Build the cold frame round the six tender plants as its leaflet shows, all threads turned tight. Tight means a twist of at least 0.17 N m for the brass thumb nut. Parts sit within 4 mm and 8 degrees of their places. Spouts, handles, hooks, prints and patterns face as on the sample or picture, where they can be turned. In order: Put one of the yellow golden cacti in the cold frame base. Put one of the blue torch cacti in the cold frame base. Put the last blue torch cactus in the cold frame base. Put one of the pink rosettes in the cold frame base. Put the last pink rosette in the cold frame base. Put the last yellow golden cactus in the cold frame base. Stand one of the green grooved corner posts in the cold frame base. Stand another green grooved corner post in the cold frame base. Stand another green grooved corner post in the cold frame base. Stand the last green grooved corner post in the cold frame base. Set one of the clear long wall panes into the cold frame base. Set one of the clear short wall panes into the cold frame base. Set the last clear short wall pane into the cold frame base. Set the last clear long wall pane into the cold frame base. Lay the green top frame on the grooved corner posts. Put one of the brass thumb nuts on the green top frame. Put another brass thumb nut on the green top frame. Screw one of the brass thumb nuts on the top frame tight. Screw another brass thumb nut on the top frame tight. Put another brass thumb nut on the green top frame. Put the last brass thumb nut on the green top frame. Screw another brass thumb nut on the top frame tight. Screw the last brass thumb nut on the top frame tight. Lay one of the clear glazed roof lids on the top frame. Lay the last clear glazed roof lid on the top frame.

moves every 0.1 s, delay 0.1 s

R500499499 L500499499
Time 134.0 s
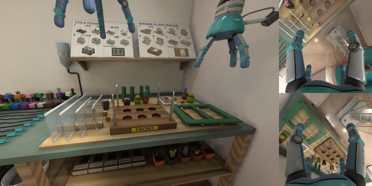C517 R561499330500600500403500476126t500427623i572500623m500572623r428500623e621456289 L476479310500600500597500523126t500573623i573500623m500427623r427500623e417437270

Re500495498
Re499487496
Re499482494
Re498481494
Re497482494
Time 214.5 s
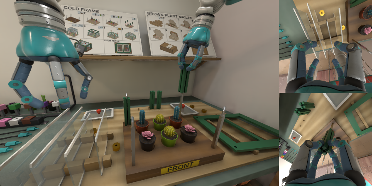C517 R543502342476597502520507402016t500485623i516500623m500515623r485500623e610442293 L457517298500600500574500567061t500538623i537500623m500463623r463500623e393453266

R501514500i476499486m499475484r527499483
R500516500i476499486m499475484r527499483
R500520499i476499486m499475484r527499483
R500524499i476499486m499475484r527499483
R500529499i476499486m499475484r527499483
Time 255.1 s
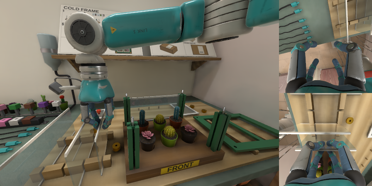C517 R472539306500600499554501584008t500489623i512500623m500511624r489500624e544474309 L423517276500600500574500567061t500538623i537500623m500463623r463500623e366451233

Rt500499500i494500500m500499500r501500500
Rt500504498i495500498m500495497r505500497
Rt500509495i490500493m500489493r511500493
Rt500513493i485500489m500483489r517500489
Ri484500489m500483489r517500489
R500497499i485500491r516500490
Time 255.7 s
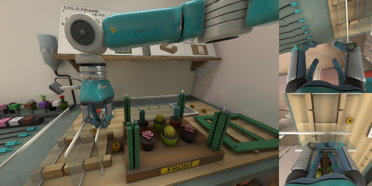C517 R472539306500600499554501584003t500492623i508500623m500508623r492500623e544474309 L423517276500600500574500567061t500538623i537500623m500463623r463500623e366451233

R500489499m500484490
R500480500
R503471501
R506463502
R509453504
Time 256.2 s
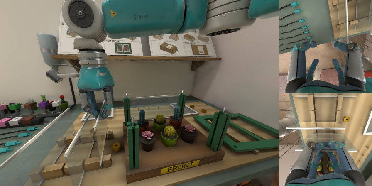C517 R473530306500600499554501584002t500492623i508500622m500508623r492500623e545470309 L423517276500600500574500567061t500538623i537500623m500463623r463500623e366451233

R513445505
R516440506
R517440506
R518448505
R521459503
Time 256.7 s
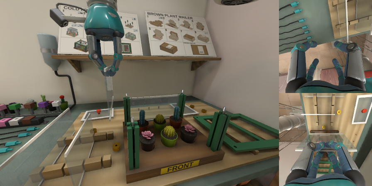C517 R479504310500600499554500584002t500492623i508500622m500508623r492500623e552455309 L423517276500600500574500567061t500538623i537500623m500463623r463500623e366451233

R525477501
R530494500
R542504502
R552506506
R559506510e558503496
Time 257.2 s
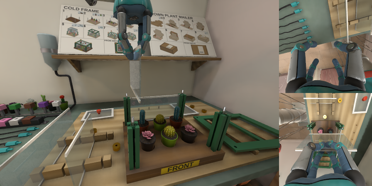C517 R495494311500600500554500584002t500492623i508500622m500508623r492500623e567451309 L423517276500600500574500567061t500538623i537500623m500463623r463500623e366451233

R561504512e559503491
R561502513
R561502513
R559504513
R554507512
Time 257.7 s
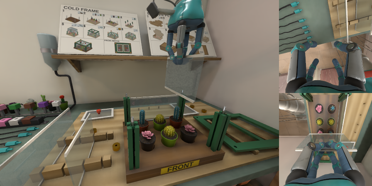C517 R531497319500600500554501584002t500492623i508500622m500508623r492500623e598453304 L423516276500600500574500567061t500538623i537500623m500463623r463500623e366451233

R541510508
R527512505
R514508502
R504503500
R500500499
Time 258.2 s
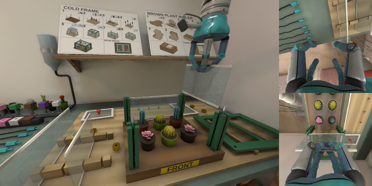C517 R547502323500600499554501584002t500492623i508500622m500508623r492500623e614457296 L423516276500600500574500567061t500538623i537500623m500463623r463500623e365451233

hold
R500499499m499484490r516499490
Rm499484490r516499490
Rm499484490r516499490
Rm499484490r516499490
Rm499484490r516499490
R501500499499500500500i486499492m498484490r516499490
R501502498498501499500i486499492m498484490r516499490
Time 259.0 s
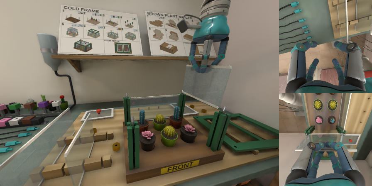C517 R547503323500600499554500584002t500492623i508500622m500508623r492500623e614457296 L423516276500600500574500567061t500538623i537500623m500463623r463500623e366451233

R501503498m498484490r516499490
R500503499500500500500i486499491m498484490r516499490
R500503500i486499491m498484490r516499490
R500503499i486499491m498484490r516499490
R500503499i486499492m498484490r516499490
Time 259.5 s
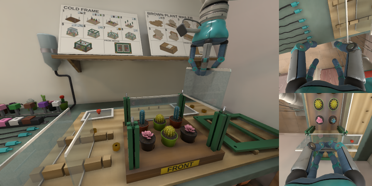C517 R547505322501600498554502584002t500492623i508500622m500508623r492500623e614458296 L423516276500600500574500567061t500538623i537500623m500463623r463500623e366451233

R500502499i486499492m498484490r516499490
R500501499i486499492m498484490r516499490
Ri486499491m498484490r516499490
Ri486499491m498484490r516499490
Ri486499492m498484491r516499490
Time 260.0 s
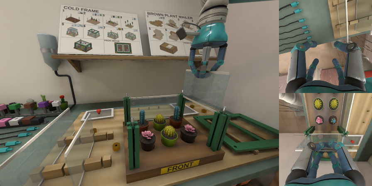C517 R547506322501600498554501584002t500492623i508500622m500508623r492500623e614459297 L423516276500600500574500567061t500538623i537500623m500463623r463500623e366451233

R501499499i486499492m498484490r516499490
R501506500t499511494i486499492m498484490r516499490
R501515500499501500500t499511494i486499492m498484490r516499490
R501526499t499511494i486499492m498484490r516499490e501508501
R501533499t499511494i486499492m498484490r516499490
R500537499i486499491m498484490r516499490
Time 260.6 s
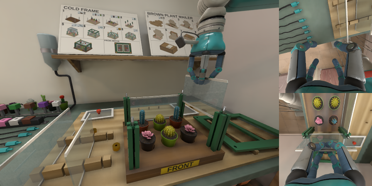C517 R547513322501600497555502583002t500492623i508500623m500508623r492500623e614461297 L423516276500600500574500567061t500538623i537500623m500463623r463500623e366451233

R500537499i486499491m498484490r516499490
R500529499i486499491m498484490r516499490
R500519499t499511494i486499492m498484490r516499490
R500510499i486499492m498484490r516499490
R500503500t499511493i486499492m498484490r516499490
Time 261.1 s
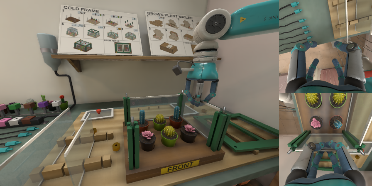C517 R547530322501600497555502583002t500492623i508500622m500508623r492500623e614469298 L423516276500600500574500567061t500538623i537500623m500463623r463500623e366451233

R500500500t499511493i486499492m498484490r516499490
Ri486499492m498484491r516499490
Rt499511494i486499492m498484490r516499490
Rt499511494i486499492m498484490r516499490
Rt499511494i486499492m498484490r516499490
Rt499511494i486499492m498484491r516499490
Rt499508495i490499494m498488493r513499493 L501499500t500496500i495500500m500504500r504500500
Rt500503498i496500498m499496498r504500498 L506502503500504500500t500488500i488500500m500512500r512500500
Rt500499500i501500500m500501500r499500500 L513505508500509500500t500488500i487500500m500512500r512500500
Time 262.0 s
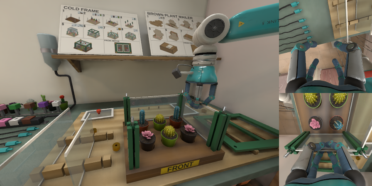C517 R547532322501600497555502583002t500492623i508500623m500508623r492500623e614470298 L423516276500600500574500567060t500537623i537500623m500463623r463500623e366451234

R501497499t500498500i502500500m500502500r498500500 L524508514500515500500t500488500i488500500m500512500r512500500
R501495499t500497500i503500500m500503500r497500500 L533509519500522500500t500497499i494500498m500506498r505500498
R500489500t500496500i504500500m500504500r496500500 L541509522500530500500t500498500i496500500m500503500r503500500
R501481500t500488500i512500500m500512500r488500500 L546508524500535500500t500498499i496500499m500503499r503500499e534509545
R505473499501500500500t500490500i510500500m500510500r490500500 L548507524500539500500t500494499i492500498m500507498r507500498e539509543
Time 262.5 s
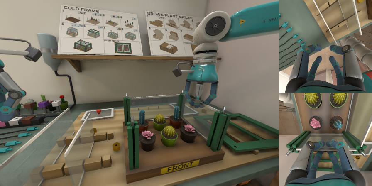C517 R547530322501600497555502583010t500488623i512500623m500511623r488500623e614469298 L437521285500600500592500538033t500524623i523500623m500477622r477500622e375455250

R510471499t500494500i507500500r493500500 L547507523501542500500t500499500i499500500m500501500r501500500e539509537
R519479505 L541509519501541499500t500497499i495500498m500505499r504500499e537511530
R528489513 L533511515500538499500t500502501i503500501m500497501r497500501
R539494521501500500500 L522513510500531500500t500498499i497500499m500503499r502500499
R548494525 L513513506500522500500t500501501i504500501m500497501r498500501
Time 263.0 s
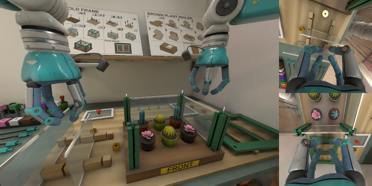C517 R555519325501600498555502583029t500479623i521500623m500521623r479500623e619463293 L460527296500600499594500466025t500520622i517500622m500481622r481500622e394461269

R549493524501500501500 L505509502501512499500i503500501m500498501
R544493522501500501500 L501503500501505499500
R532495517 L499500499r499500501
R521497512501500499500
R510499506 L500499499
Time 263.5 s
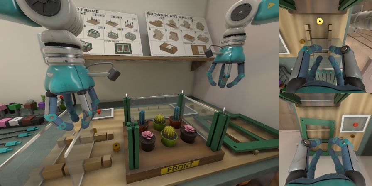C517 R578517338499600499555501583029t500479623i521500623m500521623r479500623e627462285 L463531298500600500584500446028t500521623i521500623m500479623r479500623e397465271

hold
hold
R500498499
L500500499
L500507499500501500500
L500514499
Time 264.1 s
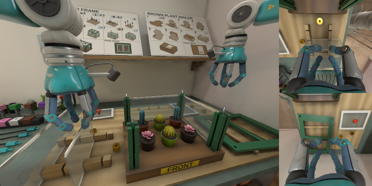C517 R581517340500600500555500583029t500479623i521500623m500521623r479500623e628462284 L463532298500600500584500446028t500521623i521500623m500479623r479500623e397465271

L500516499500501500500
L500515499500501500500
L500509499
hold
hold
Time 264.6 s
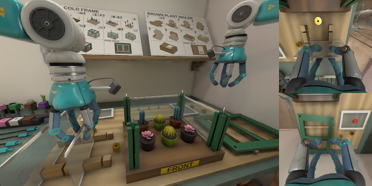C517 R580517340500600500555500583029t500479623i521500623m500521623r479500623e628462284 L463539298500600500583500445028t500521623i521500623m500479623r479500623e398469272

hold
Lt500495500i496500500m500504500r505500500
hold
Lt500495500i495500500m500505500r505500500
Lt500495500i495500500m500505500r505500500
Lt500495500i495500500m500505500r505500500
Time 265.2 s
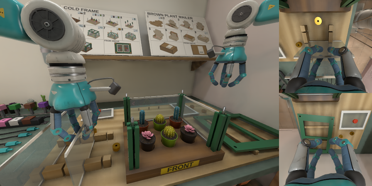C517 R580517340500600500555500583029t500479623i521500623m500521623r479500623e628462284 L463539298500600500583500445019t500516623i517500623m500483623r483500623e398469272

Lt500495500i495500500m500505500r506500500
Lt500495500i495500500m500505500r506500500
Lt500495500i495500500m500505500r506500500
Lt500495500i495500500m500505500r506500500
Lt500500499i495500500r501500499
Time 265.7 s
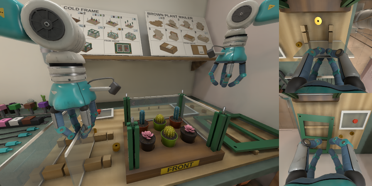C517 R580517340500600500555500583029t500479623i521500623m500521623r479500623e628462284 L463539298500600500583500445006t500509624i510500623m500489624r490500624e398469272

Lt500498499i498500499m500503499r504500498
Lt500493496i492500495m500509495r511500494
Lt500488494i486500491m500515491r517500491
Lt500487492i483500489m500517489r519500488
L501494500t500488493i484500490r518500489
L500486500
L500477499i485500491m500515491
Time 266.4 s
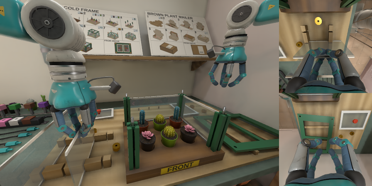C517 R580517340500600500555500583029t500479623i521500623m500521623r479500623e628462284 L463539298500600500583500445002t500507623i508500623m500492623r492500623e398469272

L501470498
L503462499
L504455499
L507456501
L511465504
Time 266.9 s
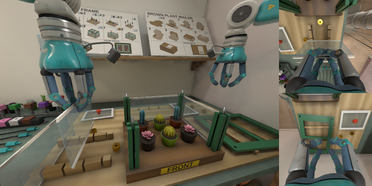C517 R580517340500600500555500583029t500479623i521500623m500521623r479500623e628462284 L464522298500600500583500445002t500507623i508500623m500492623r492500623e398460271

L519474509
L530478514500499500500e534487511
L539480517
L544479518
L541482516500499500500
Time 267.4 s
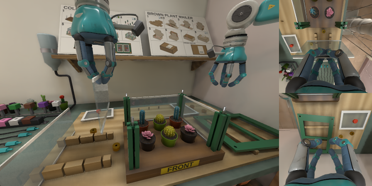C517 R580517340500600500555500583029t500479623i521500623m500521623r479500623e628462284 L477507304500600500584500446002t500507623i508500623m500492623r492500623e411452274

L532488513
L520494508
L508498503
L501500501
hold
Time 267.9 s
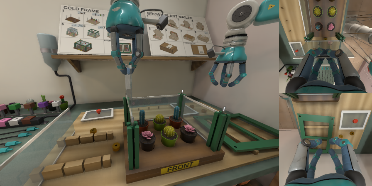C517 R580517340500600500555500583029t500479623i521500623m500521623r479500623e628462284 L491502311500600499584499446002t500507623i508500623m500492623r492500623e427451277

hold
Li485501491r517501490
hold
Li485501491r517501490
Li485501491r517501490
L501500498i485501491r517501490
L501501498499500500500i485501491r517501490
L501502498i485501491r517502490
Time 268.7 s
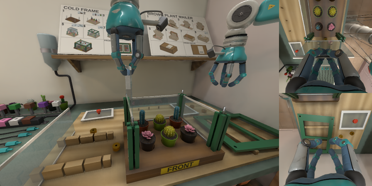C517 R580517340500600500555500583029t500479623i521500623m500521623r479500623e628462284 L491503311500600500584499446002t500507623i508500623m500492623r492500623e427451277

L500503499i485502491r517502490
L500503499i485502491r517502490
L500503499i485502491r517502490
L501503498i485502491r517502490
L501503499i485502491r517502490
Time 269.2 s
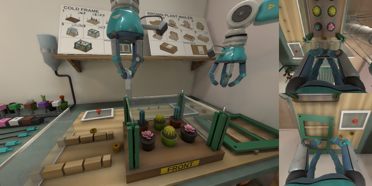C517 R580517340500600500555500583029t500479623i521500623m500521623r479500623e628462284 L491505311500600499584499446002t500507623i508500623m500492623r492500623e427452278

L500502499i485502491r517502490
Li485502491r517502490
Li485502491r517502490
Li485502491r517502490
Li485502491r517502490
L500502499i485502491r517502490
L500510500499501501500i485502491r517502490
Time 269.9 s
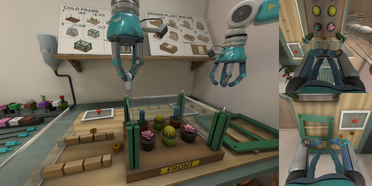C517 R580517340500600500555500583029t500479623i521500623m500521623r479500623e628462284 L491507311500600499584499446002t500507623i508500623m500492623r492500623e427453278

L500520500i485502491r517502490
L500530500i485502491r517502490
L500536499i485502491r517502490
L500537499i485502491r517502490
L500533499i485502491r517502490
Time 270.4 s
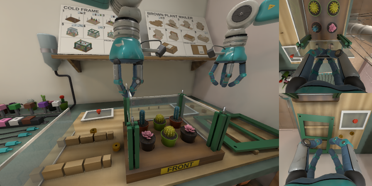C517 R580517340500600500555500583029t500479623i521500623m500521623r479500623e628462284 L491519311499600497584499446002t500507623i508500623m500492623r492500623e427460280

L500525499i485502491r517502490
L500514499i485502491r517502490
L500506499i485502490m499515491r517503489
Li485503490m499515491r517503489
L500500500i485503491m499515491r517503490
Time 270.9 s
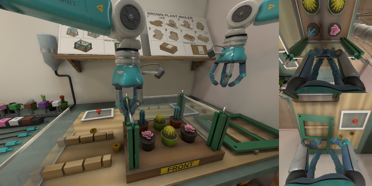C517 R580517340500600500555500583029t500479623i521500623m500521623r479500623e628462284 L491532311499600498584499446002t500507623i508500623m500492623r492500623e427466280

Li485503491m499515491r517503490
Li485503491m499515491r517503490
Li485503491m499515491r517503489
Li485503491m499515491r517503489
Li485503491m499515491r517503489
Lt500494497i492501496m500508496r509501495
L500498499t500499500i499500500m500501500r500500501
L500497499t500501500i501500500m500499500r499500500
Lt500503499i503500499m500498499r498500499
L501492499t500504499i504500499m500497499r497500499
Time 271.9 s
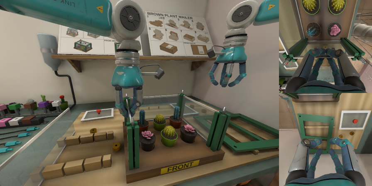C517 R580517340500600500555500583029t500479623i521500623m500521623r479500623e628462284 L491532311499600498584499446005t500509624i509500623m500490624r490500624e427467280

L501484499t500508499i508500499m500492499r491500499
L499479499501500500500t500512500i513500500m500487500r487500499
L495478499503500500500t500508501i509500501m500491501r491500500
L487485496505499501500t500504500i505500501m500495501
L475496492506499501500
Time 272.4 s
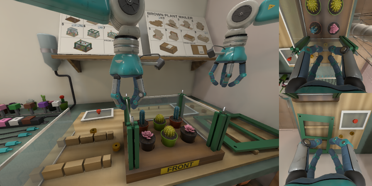C517 R580517340500600500555500583029t500479623i521500623m500521623r479500623e628462284 L491525311499600499584500445024t500519623i518500622m500482622r481500623e426462280

L461505488508500501500
L450509485509500502500
L444508485509500502500e448491480
L442503487508500501500e448492475
L443498489508500501500
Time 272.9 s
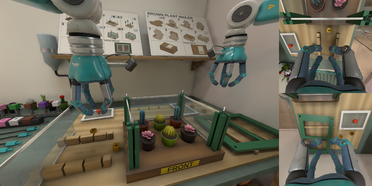C517 R580517340500600500555500583029t500479623i521500623m500521623r479500623e628462284 L468526305497599515584511447029t500521623i521500623m500479623r479500623e404458273

L445499490507500502500
L454504492507500502500
L470511494506500501500
L484512496504500501500
L494507499
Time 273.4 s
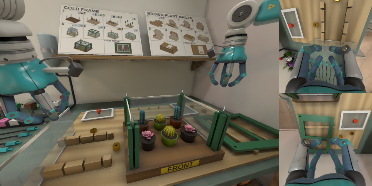C517 R580516340500600500555500583029t500479623i521500623m500521623r479500623e628462285 L443529301495596528584519449029t500521623i521500623m500479623r479500623e382458259

L499502500
hold
hold
hold
L500507499
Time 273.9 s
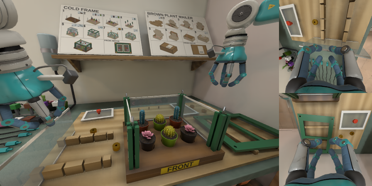C517 R580517340500600500555500583029t500479623i521500623m500521623r479500623e628462284 L441531301494595529584521449029t500521623i521500623m500479623r479500623e381459258

L499515498
L498518498
L499516499
L500509499
hold
